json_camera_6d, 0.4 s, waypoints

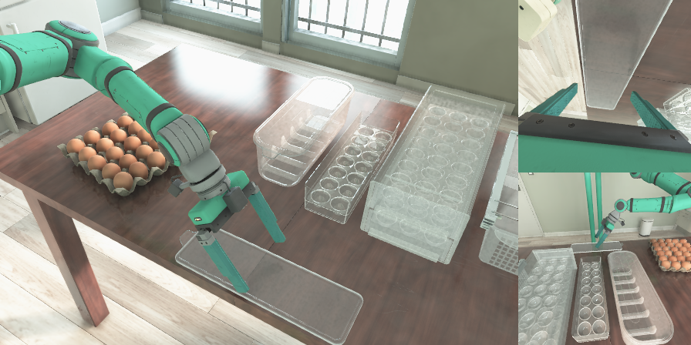R 2 168 842, 49 82 31, 52 -55 66, 128. Camera 726, 0 -76 -65
{"arm": {"position": [0.002, 0.168, 0.842], "rotation": [-0.705, 0.161, 0.691, 0.516, -0.552, 0.655], "gripper": 0.128}}

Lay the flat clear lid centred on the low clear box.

{"arm": {"position": [0.012, 0.198, 0.860], "rotation": [-0.706, 0.162, 0.690, 0.515, -0.552, 0.656], "gripper": 0.128}}
